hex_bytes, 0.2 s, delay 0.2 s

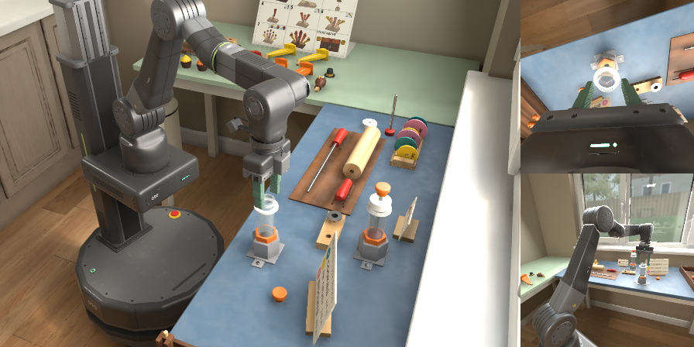R 15 684 869, 0 100 0, 55 0 84, 52. Camera 852, 0 58 81, 100 0 0

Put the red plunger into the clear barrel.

6899616DD836778417A3B
